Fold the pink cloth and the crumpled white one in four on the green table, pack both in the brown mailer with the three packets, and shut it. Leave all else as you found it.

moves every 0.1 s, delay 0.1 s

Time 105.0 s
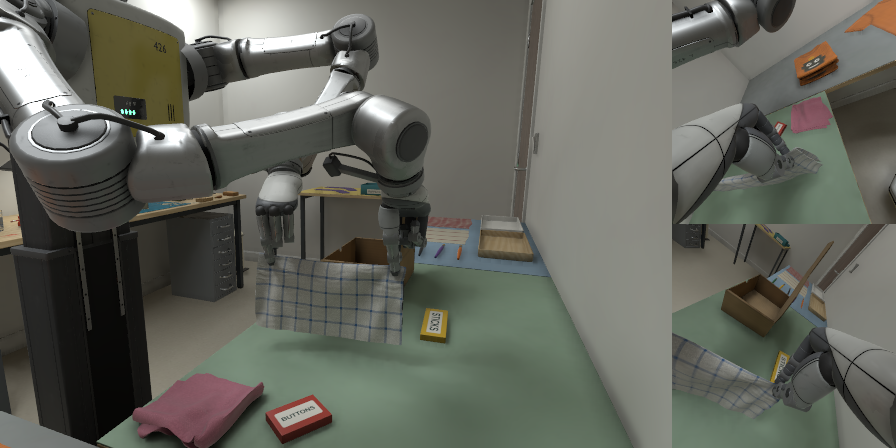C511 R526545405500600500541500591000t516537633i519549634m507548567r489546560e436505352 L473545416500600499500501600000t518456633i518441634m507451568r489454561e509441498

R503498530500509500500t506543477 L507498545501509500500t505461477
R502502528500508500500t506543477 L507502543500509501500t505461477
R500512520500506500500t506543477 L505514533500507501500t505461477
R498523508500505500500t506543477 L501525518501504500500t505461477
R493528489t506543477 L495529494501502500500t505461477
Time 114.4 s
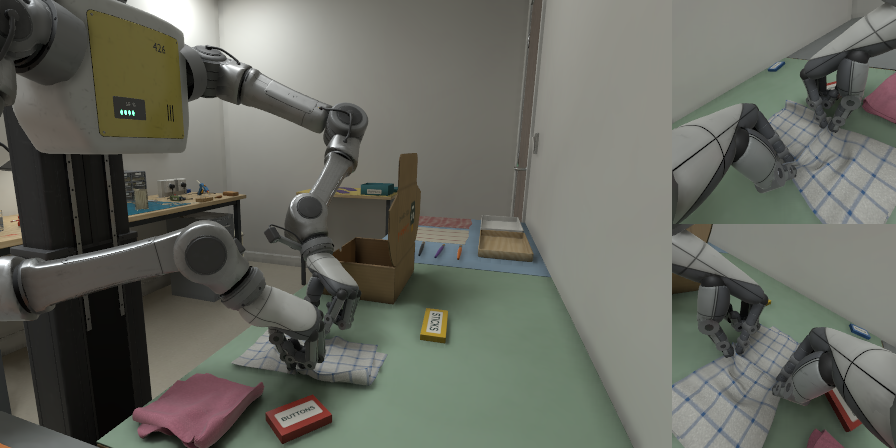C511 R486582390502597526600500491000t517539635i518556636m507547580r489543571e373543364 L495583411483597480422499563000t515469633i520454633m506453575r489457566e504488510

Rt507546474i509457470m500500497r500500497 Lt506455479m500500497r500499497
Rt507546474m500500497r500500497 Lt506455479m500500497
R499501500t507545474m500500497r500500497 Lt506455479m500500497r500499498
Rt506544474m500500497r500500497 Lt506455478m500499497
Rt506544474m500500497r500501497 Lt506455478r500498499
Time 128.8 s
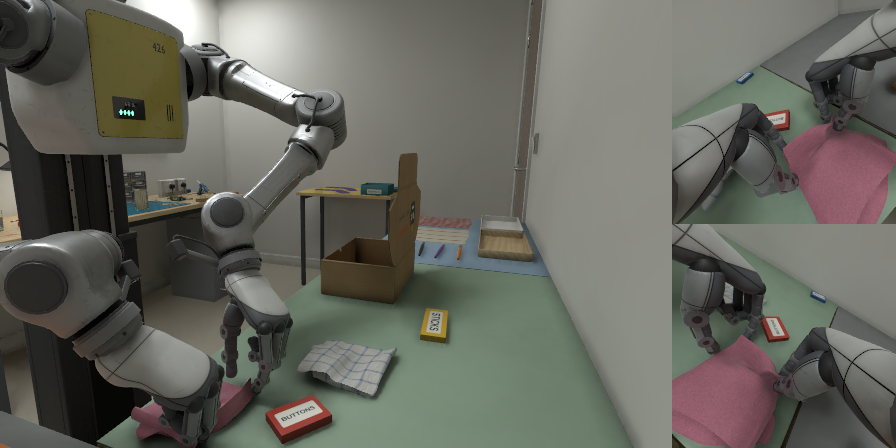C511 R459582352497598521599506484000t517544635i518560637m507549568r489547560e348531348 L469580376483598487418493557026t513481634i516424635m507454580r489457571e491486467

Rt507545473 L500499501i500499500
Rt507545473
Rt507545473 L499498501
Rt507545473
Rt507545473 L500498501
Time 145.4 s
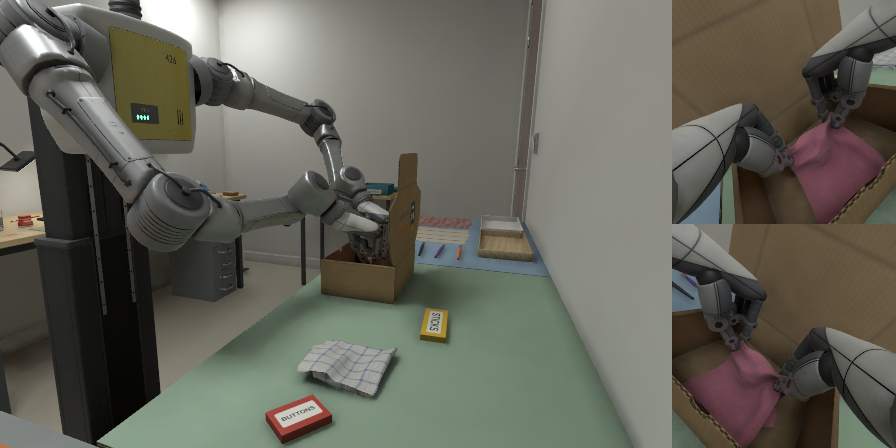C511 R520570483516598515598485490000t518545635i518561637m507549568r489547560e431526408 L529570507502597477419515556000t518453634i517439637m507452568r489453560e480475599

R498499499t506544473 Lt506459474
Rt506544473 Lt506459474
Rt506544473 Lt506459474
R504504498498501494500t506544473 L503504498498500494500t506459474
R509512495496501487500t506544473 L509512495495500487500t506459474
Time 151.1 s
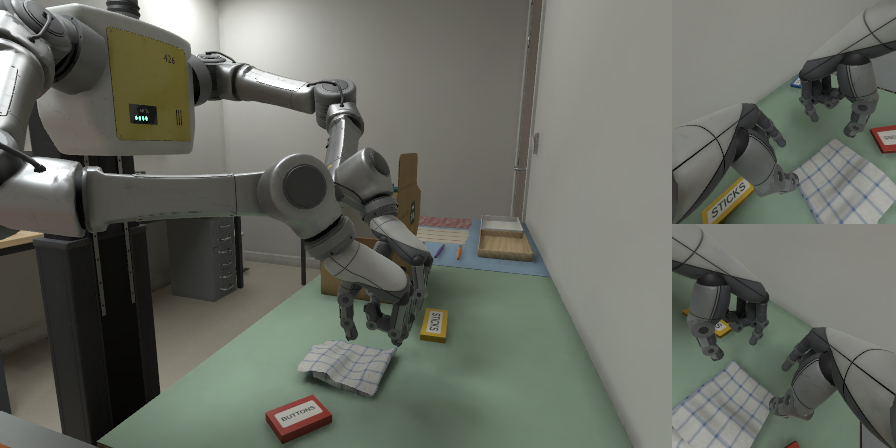C511 R514563377496597522598507484028t513520634i516582635m507547580r489543571e403509354 L523563399482597487419492558028t514480634i516418635m507453580r489457571e497474501

hold
L500500501
hold
R500499502 L500501503
R500499503
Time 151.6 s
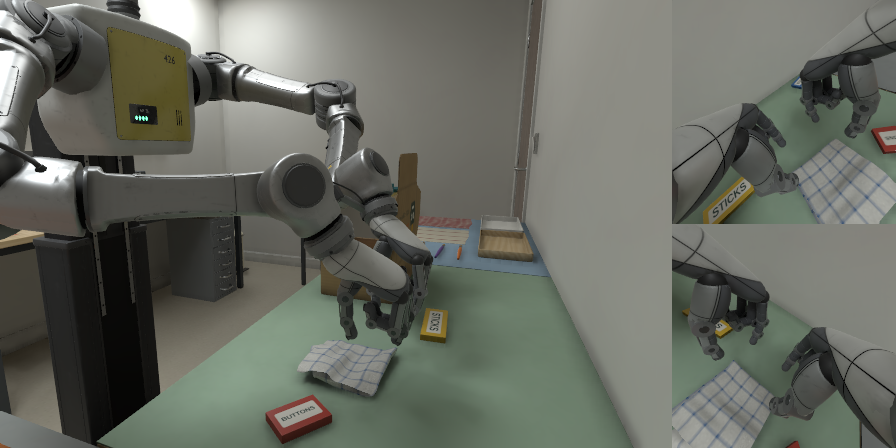C511 R514563378497597522598507483028t513520634i516582635m507547580r489543571e403509354 L523563399482598487418493557028t514480634i516418635m507453580r489457571e497474502

hold
hold
hold
R498515501 L498515501
R497531502499500499500 L497531500499500499500e488526491
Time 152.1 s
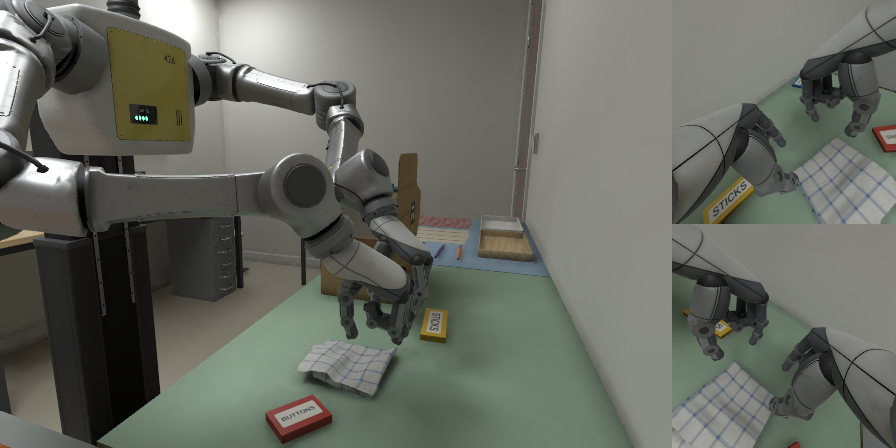C511 R514564378497598522598507483028t513520634i516582635m507547580r489543571e403510355 L523564400483598487418493557028t514480634i516418635m507453580r489457571e497475502

R497537503499500498500 L496538500499499498500e485532490
R497535502 L496535501
R498526502 L497526502
R499514501 L499514502
R499506501 L498506502
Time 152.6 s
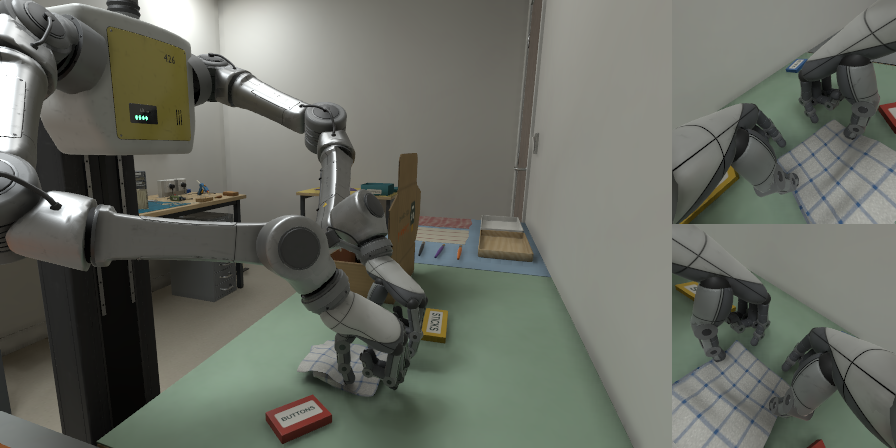C511 R513582378498598521599505484028t513520634i516582635m507547580r489543571e402517360 L522582399484598486418495557028t514480634i516418635m507453580r489457571e491489499

R499501501
L499501501
hold
R499501501t500502500i500499500 Lt500499500i500501500
R498501501t501505500i500496500 L498502502t501496500i500504500
R497502501
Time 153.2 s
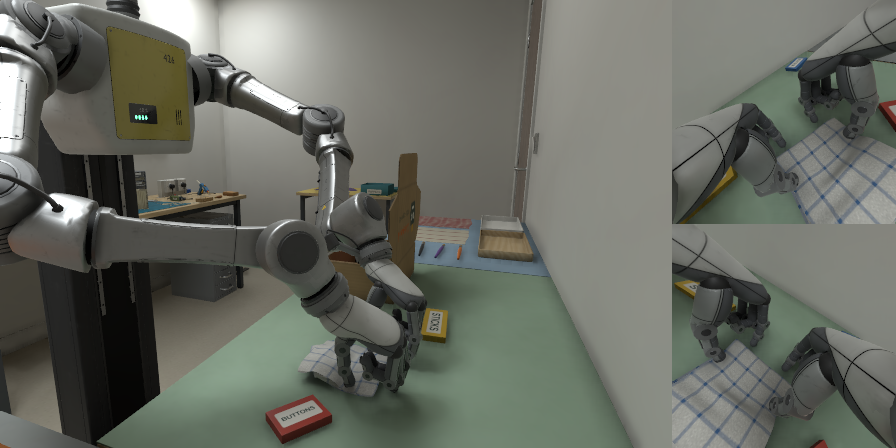C511 R513582378499598521599505484028t513520634i516581635m507547580r489543571e402518361 L522582399484598486418495557027t514480634i516419635m507453580r489457571e490490498

R496502501t501505500 L497502503
R496502502t501505500i500495500 L496502503t501496500i500504500
R496502502t501505500i500495500 L496502503i500504500
R495502502t501505500i500495500 L497502503t500497500i500504500
R495502501t501505500i500494500 L496502503t500497500i500504500
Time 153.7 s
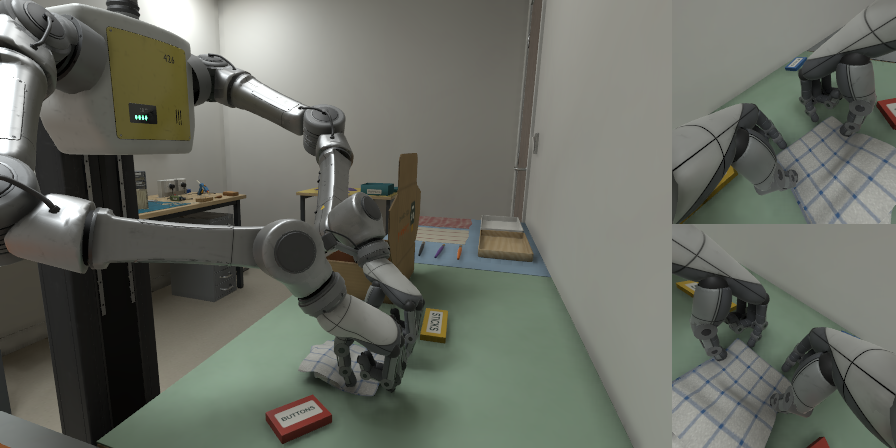C511 R513582379499598521599504484023t514525634i516581636m507547580r489543571e401518361 L521582400484598486418495557022t514476634i516422635m507453580r489457571e491490499

R495502501t501505500i500494500 Li500504500
Rt501505500i500493500 L496502502t500498501i500505500
R496502502t501505500i500492500 L496502503t500498501i500505500
R495503502t501505500i501491499 L495502503t500498501i500505500
R495503502t501505500i501490499 Lt500497500i500505500
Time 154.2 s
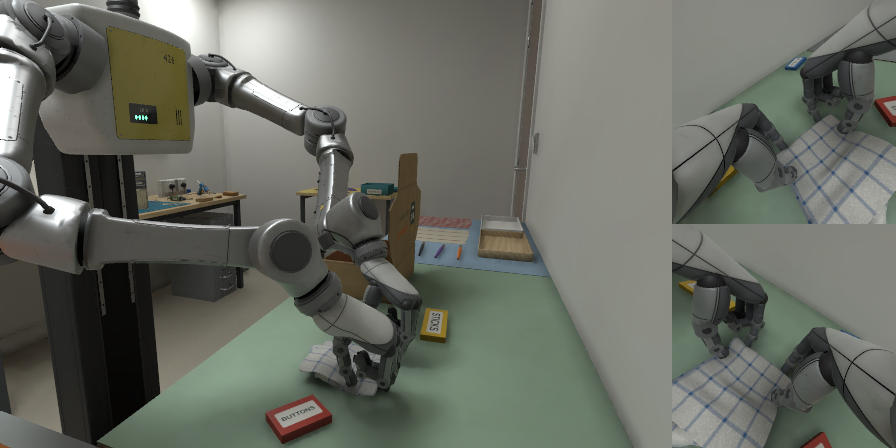C511 R511582379499598521599504484014t515532635i516577636m507547580r489543571e399518360 L520582401484598486418495557013t515470634i516429635m507453580r489457571e491490501

R495503502t501505500i501490499 L496503502t500497500i500505500
R496502502t501505500 L496503502t500497500i500505500
R496502502t501504500i500494500 L496502503i500506500
R496502502t501505500i501493500 L496502503t500498501i501507500
R496502502t501505500i501492499 L496503503t500498500i501508499
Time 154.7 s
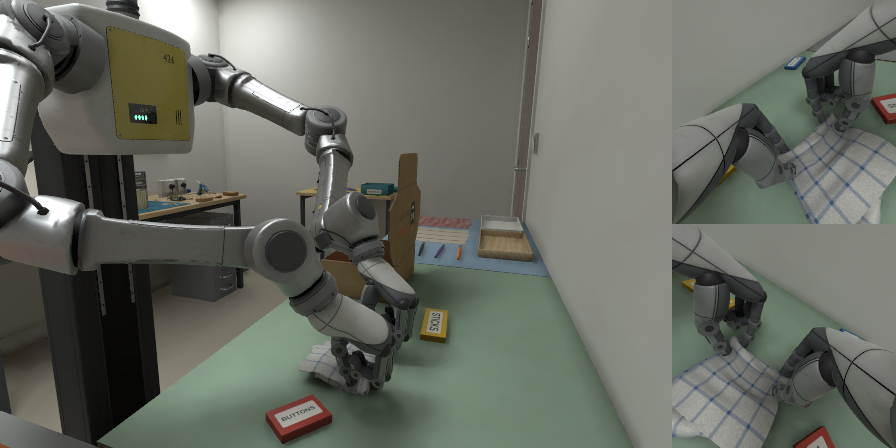C511 R510582379499598521599505484004t516538635i517570636m507547580r489543571e398518360 L519582402484598486418495557006t516465634i516433636m507453580r489457571e492490502

R495503502t501506500i501490499 L495503503t500497501i501510499
R495503502t501506500i500495499 L495503503t501496500i501506498
R495503501t501507499 L495503503
R496503501t501506499i501493498 Lt501496500
Rt502518493i504475492m500500499r500500499 Lt501496500
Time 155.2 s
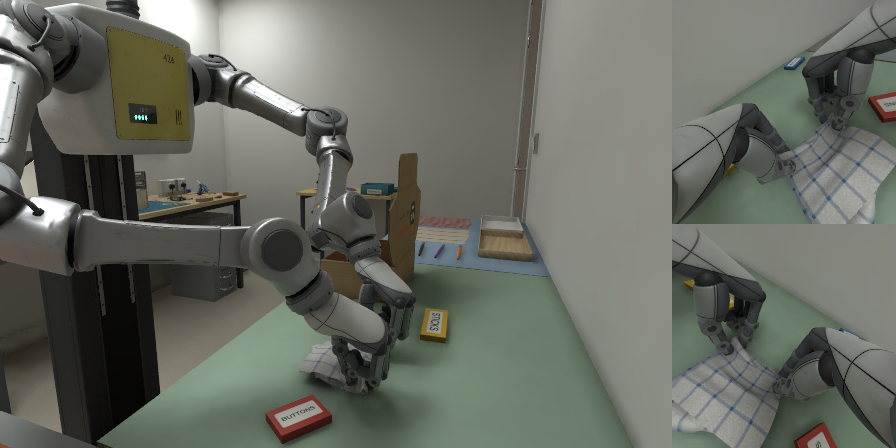C511 R508582379499598521599504484000t517543635i516568637m507547580r489543571e397519360 L518582402484598486418495557001t517461634i517435637m507453580r489457571e492491503

Rt504533483i507460481m500500497r500500497 Lt500501500
Rt506542473i510452471m500500496 Lt502484494i504522492m500500498r500500498
Rt506542474r500500497 Lt504468485i507538482m500500496r500500497
Rt506541474m500500497r500500497 Lt506459476i509544472r500500497
Rt506541474m500500497r500500497 Lt505460477m500500497r500500497
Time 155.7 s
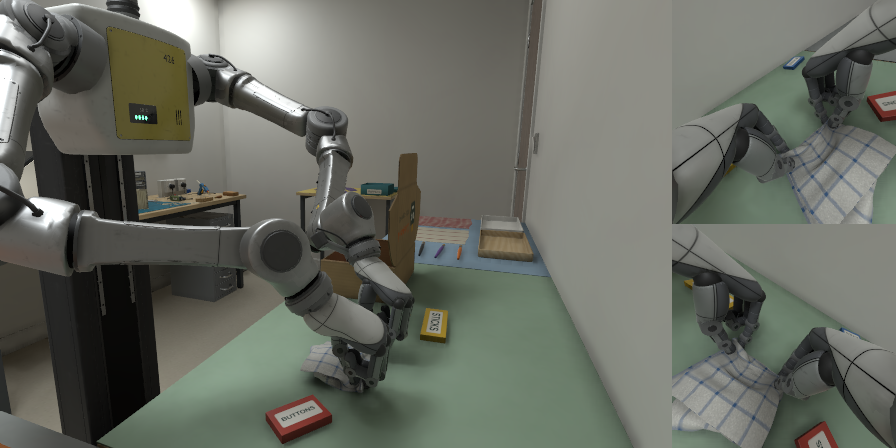C511 R508582379499598521599504484000t518548634i517563636m507547576r489543568e397519360 L517582402484598486418495557000t517458633i519440635m507453579r489456570e492491503

Rt506540474m500500497r500500497 Lt505460477m500500497r500500497
Rt506540474m500500497r500501497 Lt505461477m500500497r500500497
Rt506540474m500500497r500501497 Lt505461477i509542473m500500497r500500497
Rt506540474m500500497r500501497 Lt505461477m500500497r500499497
Rt506540474m500500497 Lt505461477m500500497r500499497
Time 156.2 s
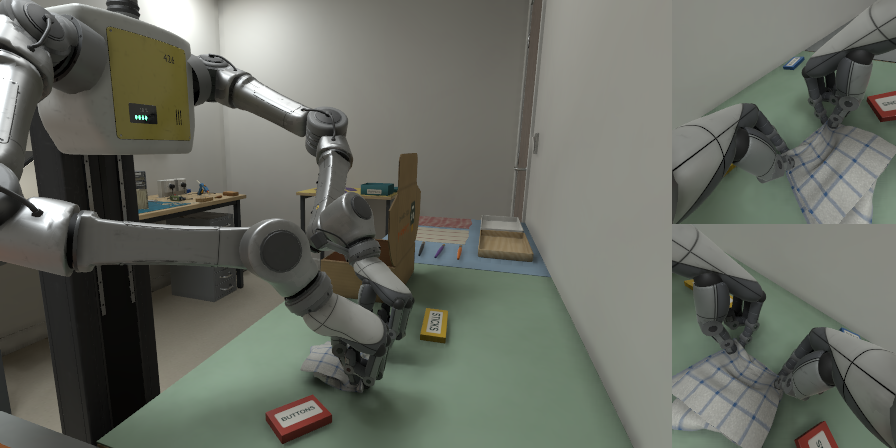C511 R508582379499598521599504484000t518548634i517563636m507547572r489544563e397519360 L517582402484598486418495557000t517457633i518440635m507453574r489456565e492491503

Rt506540474m500501497r500501498 Lt505461477m500500497r500499497
Rt506540474 Lt505461477m500500497r500499498
R496496501t506540474r500502499 L498496503t505460477m500499497
R492481503t506540475m500501499 L494481505t505460477r500498499e508485505
R490466504t506540475 L491467506t505460477e513475509
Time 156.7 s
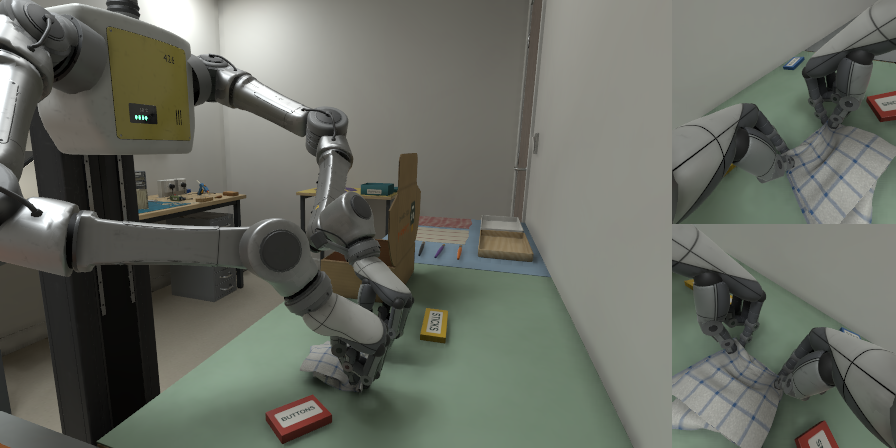C511 R508582380499598521599505484000t518548633i517563636m507548568r489546561e396519360 L517582402484598486418495557000t517457633i518440635m507452569r489455561e492491503

R489460505t506540475 L489461507t505460477e514472510
R488459508t506540474 L488460509t505460477e513473511
R488459512500499500500t506540474 L488460514500500500500t505461477e513472515
R487460519t506540474 L487460520t505461477e513472521
R485461527500499499500t506540475 L486462528500500500500t505461477e513472528
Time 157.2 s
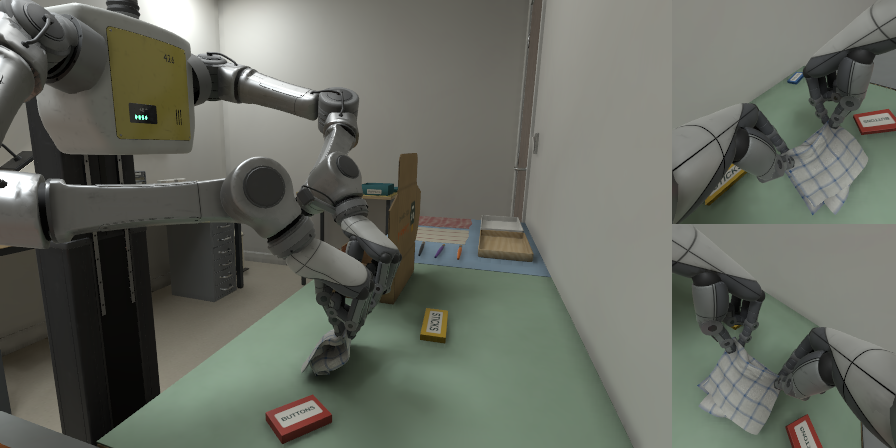C511 R502562383499598521599504484000t518548634i517563636m507549568r489547560e391513353 L511562406485598485418496557000t517456633i518440635m507451568r489453560e500477511

R485462533500498499500t506540475 L485463534500500499500t505460477e511475532
R484463535500498499500t506540475 L484464537500500499500t505461477e509476533
R484463536500498499500t506540474 L484464537499500499500t505461477e508473535
R485465537500498499500t506540474e513495499 L484466538t505461477
R487467539t506540475 L486468540500500500500t505461477
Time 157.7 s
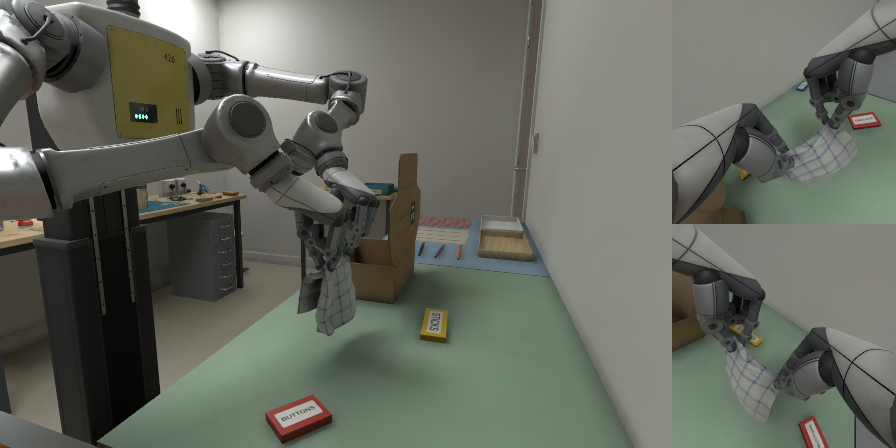C511 R495544398501598521599502486000t518548634i517563636m507549568r489547560e391511351 L504544421487598483417499556000t518456633i518440635m507451568r489453560e506463529

R490470543500498500500t506540475 L490471544t505461477
R494477547t506540475 L495478548501501500500t505461477
R500485550500499500500t506540474 L501486551t505461477e495484549
R505492552t506540474 L505493553500500500500t505461477e491486552
R508496552t506540475 L507497553t505461477
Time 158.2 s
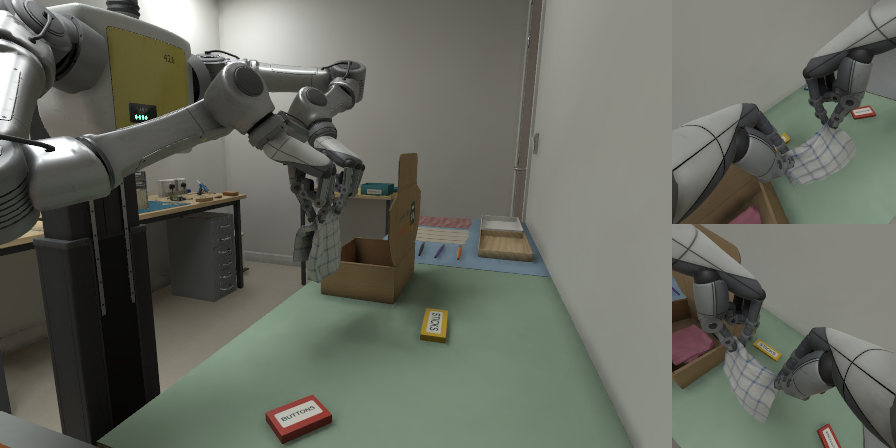C511 R490529423502598521599500488000t518548634i517563636m507549568r489547560e404512357 L499529447489598483418500557000t518456633i518440635m507451568r489453560e505453553

R509498551t506540475 L509499553t505461477
R509499550t505537478i509457475 L510500551t505461477
R509500548t506540474i510454471 L509501549t505461477e479488546
R509501545t506540474 L510501546t505461477e478487540
R509501543t506540475 L510502543t505461477
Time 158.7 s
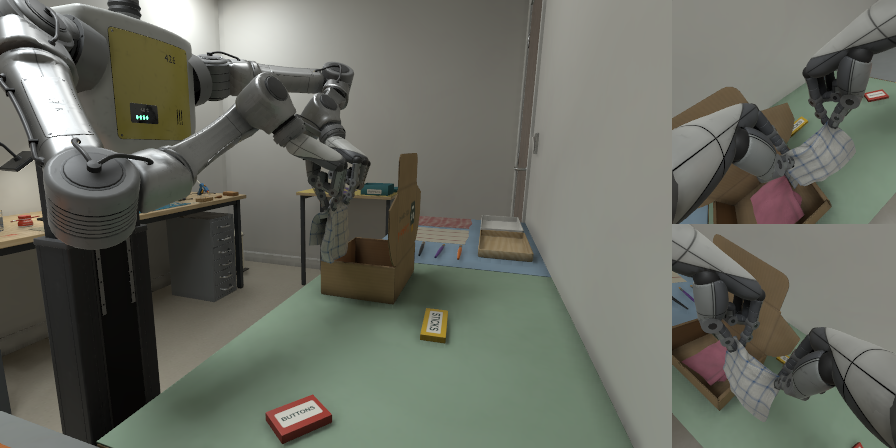C511 R496529452502598521599501489000t518548634i517563636m507549568r489547560e424516377 L504529475489598482418501557000t518456633i518440635m507451568r489453560e495448582

R510502541500500499500t506540475 L511502542t505461477
R511502540t506540475e523499532 L511502542t505461477
R511502540t506540475e522496531 L511502541t505461477
R510502540t506540475e524486526 L511502541t505461477
R510502540t506540475e524482524 L510502540t505461477
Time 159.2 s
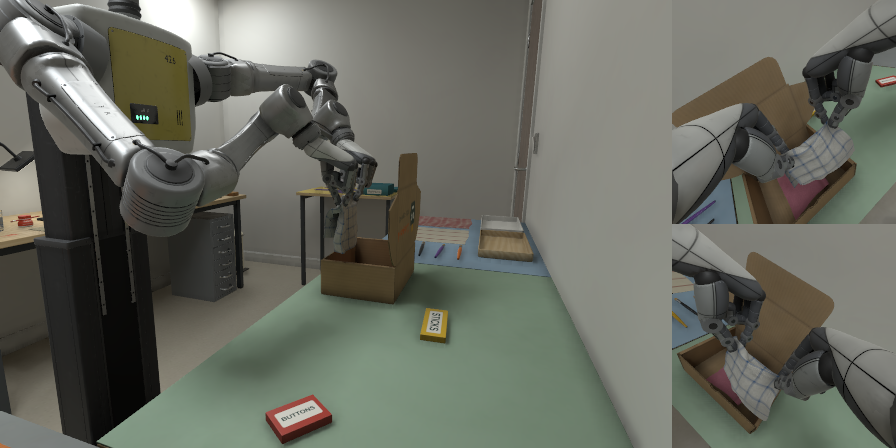C511 R502530475502598520599500489000t518548633i517563636m507549568r489547560e436516396 L511530499488598482418501557000t518456633i518440635m507451568r489453560e481443601

R509502533t506540475 L508502534t505461477
R504501516t506540475 L504500518t505461477
R500499502t506540475 Lt505461477
Rt506540475 Lt505461477
Rt506540475 Lt505461477
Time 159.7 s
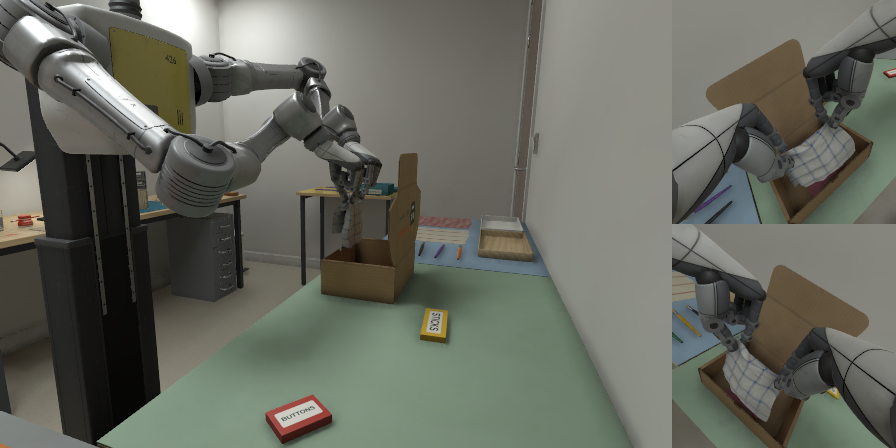C511 R506531490502598520599500489000t518548633i517563636m507549568r489547560e444511405 L515531513488598482418501557000t518456633i518440635m507451568r489453560e472439609

Rt506540475 Lt505461477
Rt506540475 Lt505461477
Rt506540475 Lt505461477
Rt506540475 Lt505461477
Rt506540475 Lt505461477
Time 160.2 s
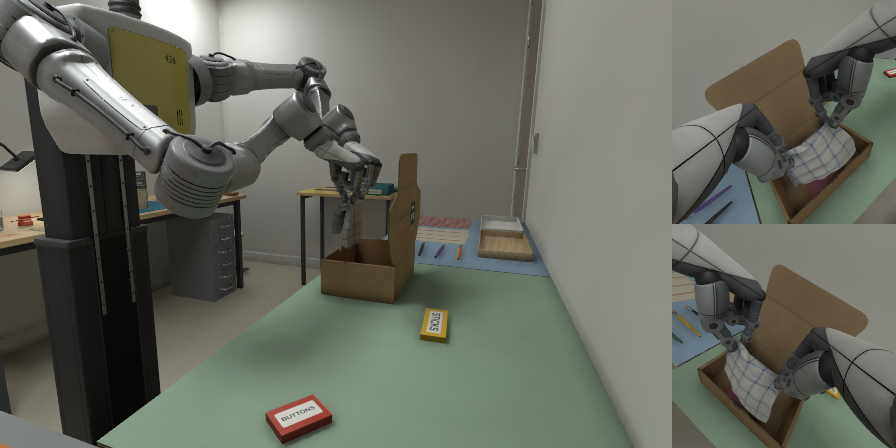C511 R506531489502598521599500489000t518548633i517563636m507549568r489547560e444512405 L515531512488598482418500557000t518456633i518440635m507451568r489453560e472439609

Rt506540475 Lt505461477
Rt506540475 Lt505461477
Rt506540475 Lt505461477
Rt506540475 Lt505461477
Rt506540475 Lt505461477
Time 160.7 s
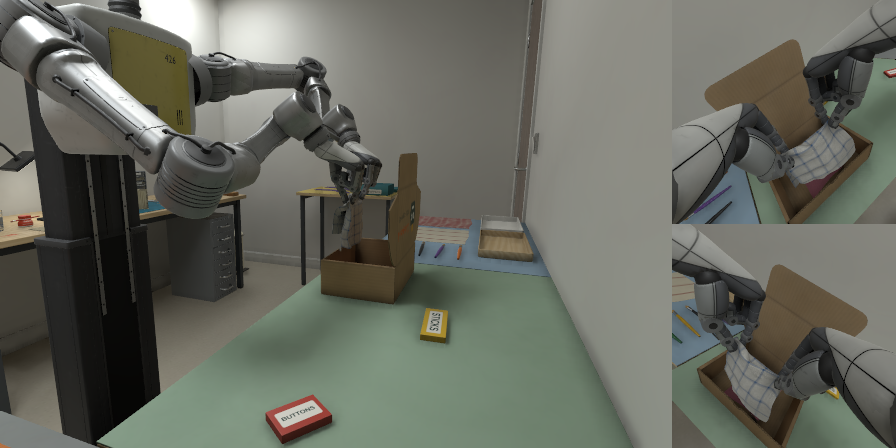C511 R506531489502598521599500489000t518548633i517563636m507549568r489547560e443512405 L515531512488598482418500557000t518456633i518440635m507451568r489453560e473439609

Rt506540475 Lt505461477
Rt506540475 Lt505461477
Rt506540475 Lt505461477
Rt506540475 Lt505461477
Rt506540475 Lt505461477
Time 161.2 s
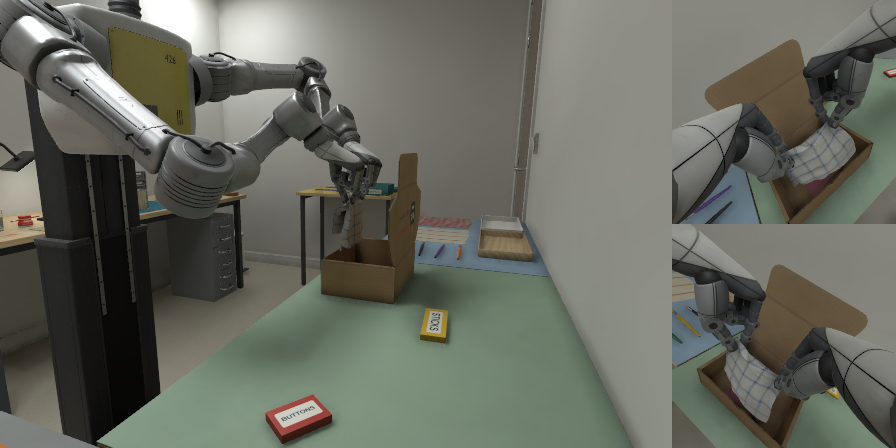C511 R506531489502598521599500489000t518548633i517563636m507549568r489547560e443512405 L515531512488598482418500557000t518456633i518440635m507451568r489453560e473439609

R500500499t506540475 L500501500t505461477
R505507497t506540475 L505507498t505461477
R510514495t506540475 L510514495t505461477
R509520495t506540475 L509520495t505461477
R503522497t506540475 L503523498t505461477
R496521500t506540475 L496521501t505461477
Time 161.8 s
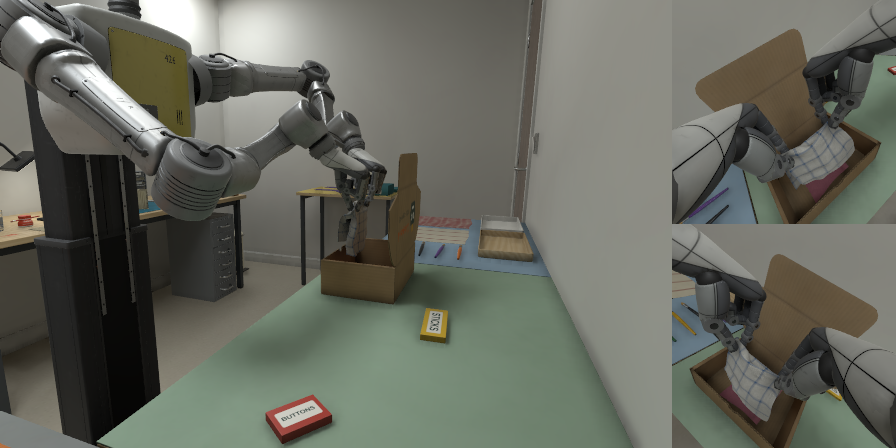C511 R509535488502598521599500489000t518548633i517563636m507549568r489547560e442513404 L518535511488598482418500557000t518456633i518440635m507451568r489453560e476444606

R490519502t506540475 L490519503t505461477
R486516504t506540475 L486516504t505461477
R485514504t506540475e494507500 L485513505t505461477
R490513502t506540475 L490513503t505461477
R496514500t505537478i509457475 L496515501t505461477e503511498
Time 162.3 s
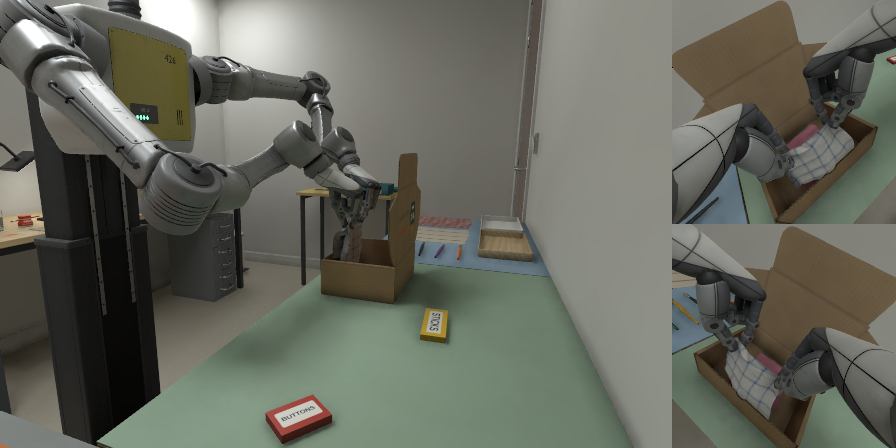C511 R505547489503598521599500489000t518548633i517563636m507549568r489547560e438519405 L514547513488598482418500557000t518456633i518440635m507451568r489453560e475452608

R503516497499500499500t506540475i510454472 L503516498500500499500t505461477e506513494
R509517495499500497500t506540475 L509517496499500497500t505461477
R513518493499500496500t506540475 L513517495499500496500t505461477
R516517493498500495500t506540475 L516517494498500495500t505461477
R518517492498500494500t506540475 L518517493498500494500t505461477
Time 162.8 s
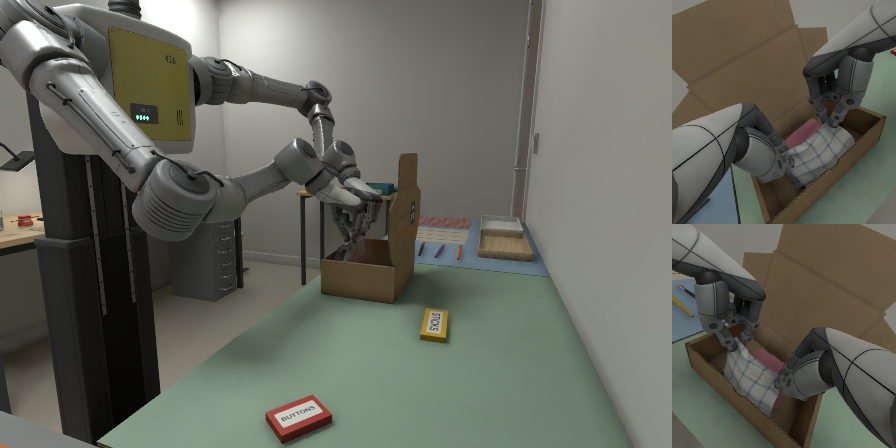C511 R508556488506598519599497489000t518548633i517563636m507549568r489547560e435521405 L517556512491598481418504557000t518456633i518440635m507451568r489453560e477461606

R518517492498500493500t506540475 L518518493498500493500t505461477
R518518491497500492500t506540475 L518518492497499492500t505461477
R518518491497500491500t506540475e499502503 L518517492496499491500t505461477
R517517492496500488500t506540475e497503504 L517516492496500488500t505461477
R515516493495500485500t506540475e495507506 L515517493495500485500t505461477
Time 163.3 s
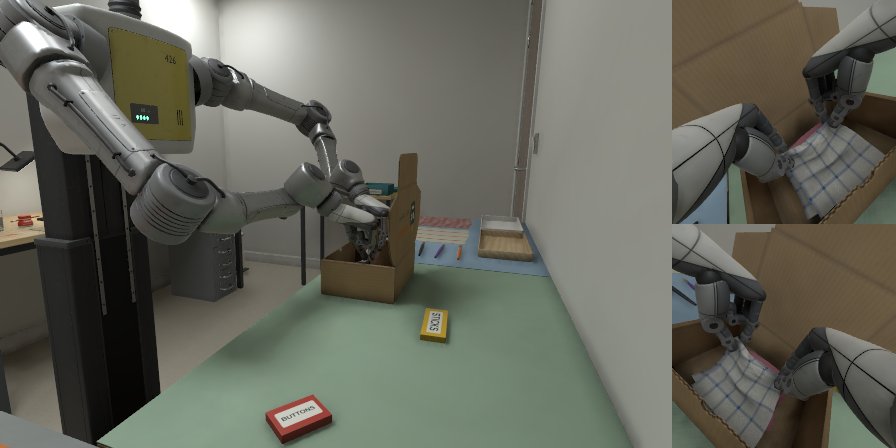C511 R519566484518597514598483489000t518548633i517563636m507549567r489547560e434522406 L528566507504597476419517556000t518456633i518440635m507451568r489453560e476478603

R513516494495500484500t506540475 L513516494494500484500t505461477
R510515495495500485500t505540475 L510515496494500485500t505461477
R505509497497500491500t505540475 L506509499496499490500t505461477e475539495
Rt505540475 Lt505461477e490515497
R500499498500500499500t505540475 Lt505461477
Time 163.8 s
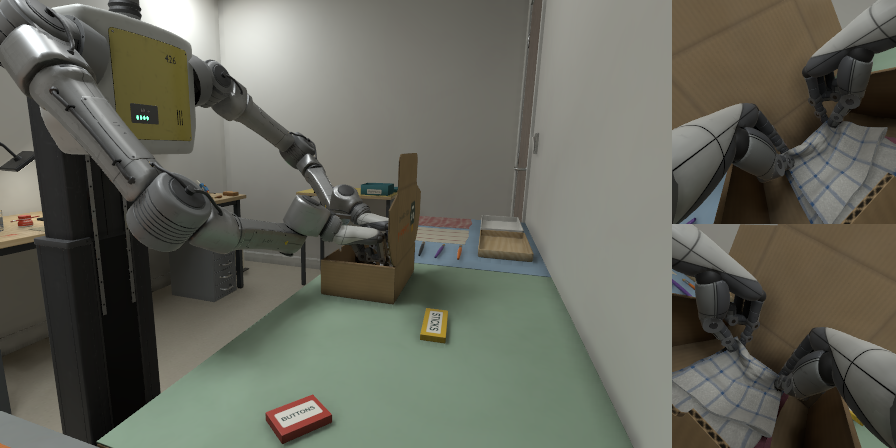C511 R526574481540591506592461492000t518549633i517563636m507549567r489547560e431526409 L535574505525592469426539554000t518456633i518440635m507451568r489453560e463503602

R499499498t505540475 Lt505461477
Rt504534481i508459478r499500499 Lt505461477
Rt503530484i507463481 L499499500t505463478i509542474
Rt500512493i504480491m500500502r500499502 Lt503475488i506529485m500500502r500501503
Rt495480501i500511500m500498507r501497507 Lt499499498i501504497m500501505r500501505
Rt494460501i499531500m500497509r500498507 Lt497515501i499488500m500501507r500504508
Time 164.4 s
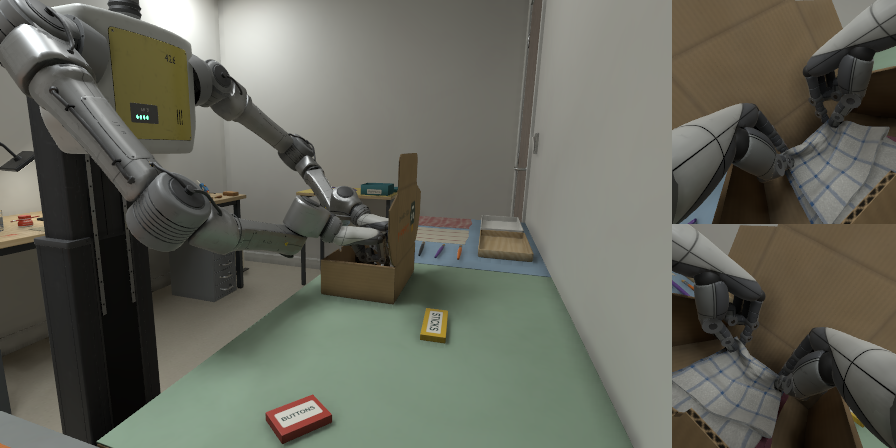C511 R527574481541591506591459492000t518548634i517563636m507549567r489547560e431526409 L536574505527591468426541553000t518456633i518440635m507451568r489453560e462504602

Rt493457500i498537500m499499509r500499506 Lt497518501i499485500r500503508
Rt496472499i499525499m499500507r500499506 Lt497518502i498483501r500501505
Rt498489499i499508499 Lt499507501i499493501m500500502r500500503
Lt500501500i499500500m500500502
Rt500499500 Lt500498500i500503500m500500502
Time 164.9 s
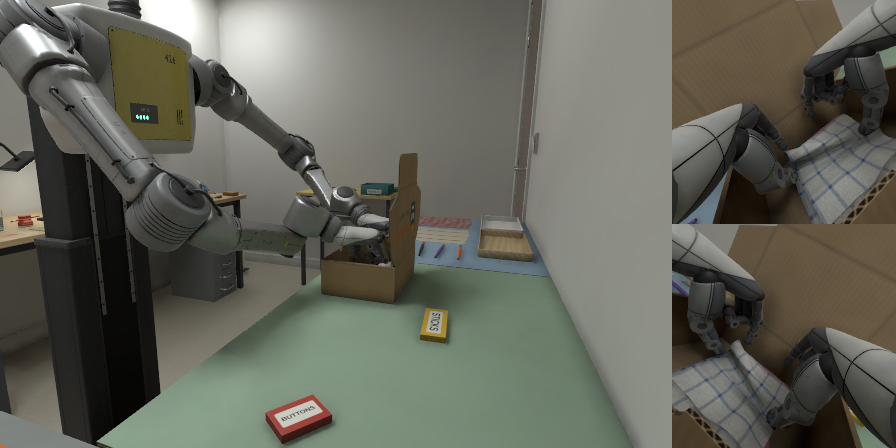C511 R527574481541591506591459492050t511505634i517596636m506547580r489543571e431526409 L536574505528591468426541553020t514475634i516424635m507453576r489457571e462504602

Lt500498500m500500502
R498494500 L498494499m499500502
R495473501i500500499 L496476500m499500502
R492454500t500501500e509489488 L493458502m500500502
R489447495500501500500e510487485 L492451504501500501500
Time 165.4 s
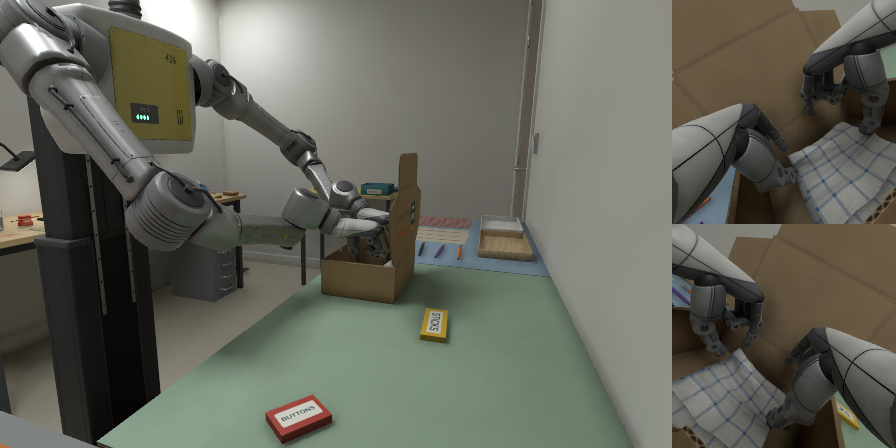C511 R526567481541591506591459492051t511505634i516596635m506547581r489543571e431526408 L535568505528591468426541553016t515472634i516426635m506453579r489457571e463500604

R487453486501503501500e505490483 L492452508501500502500m500500501
R486473469503507502500i500500501e494497477 L495457518503499505500
R484492454504510503500e483503471 L498463528504498508500
R484502447504511504500e477506470 L500469535506498511500
R484506446505511504500e475506471 L501474540507498513500
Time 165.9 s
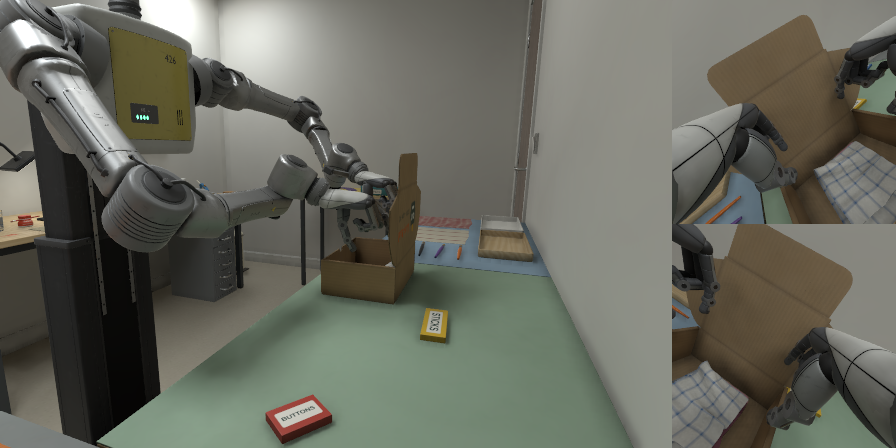C511 R518552466539592506591463480050t511506634i516596636m506547581r489543571e429523395 L532545515520594473421531553016t515472634i516426635m507453580r489457571e468471613

R484508446505511504500e474505471 L502476542507497513500
R484508447504511504500e474503473 L502477543507497513500
R485507449504511503500e475501475 L502478541507497512500
R485507451504510503500e476499476 L502479537506497511500e492460498
R484507450504510504500e475498477 L500487523504498507500
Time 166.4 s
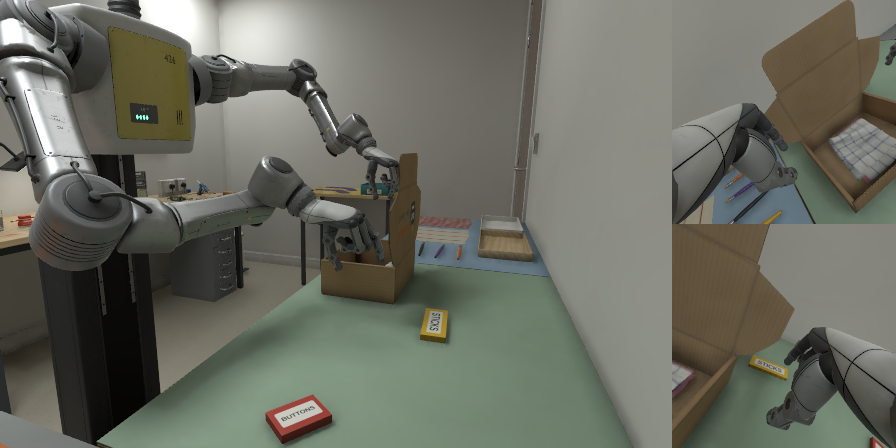C511 R510556438534594507587472459050t511506634i516596636m506547581r489543571e414525379 L533533539498599485414506551016t515472634i516426635m507453580r489457571e464440616

R484507448504511504500e474497477 L498496508503500503500
R485507447504511504500e475496478
R485507447504511503500e475494478
R484508447504511503500e475493479
R483507447504511504500e476492481 L499498499
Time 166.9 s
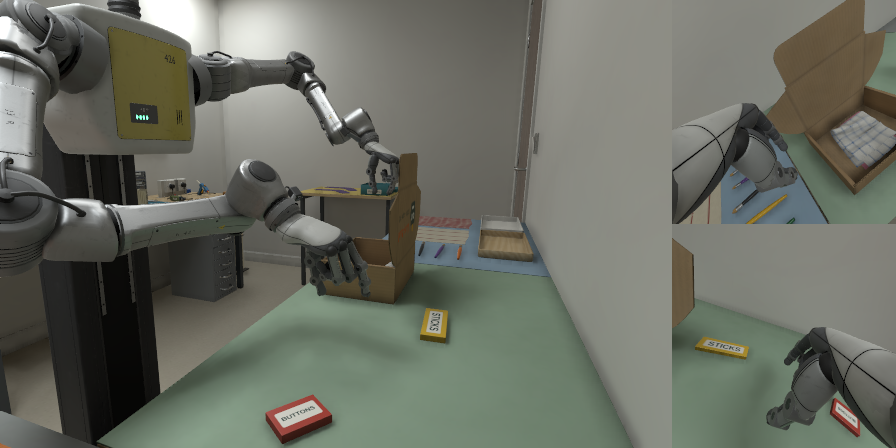C511 R503560412529595509579481442050t511506634i516596636m506547581r489543571e399523366 L533531543493599488414500550016t515472634i516426635m507453580r489457571e462434615

R484506448504511504500e477491482
R484507448504511504500e478489483
R484507447504511504500e479488484
R484507447504511503500e480488485
R484507447504511503500e482488486
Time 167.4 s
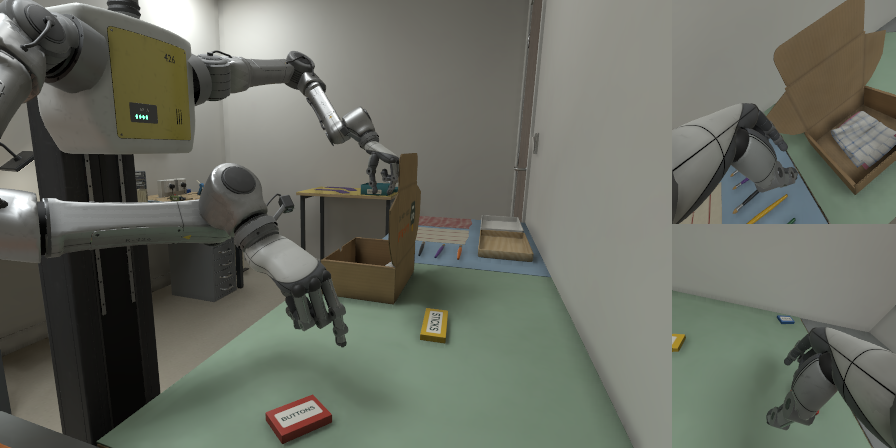C511 R494565380524596512565494424050t511506634i516596636m506547581r489543571e386518355 L533531543493599488414500550016t515472634i516426635m507453580r489457571e462434615

R484507450504510504500e484488487
R490504468503506502500
R496501489
R499499499499501500500
hold
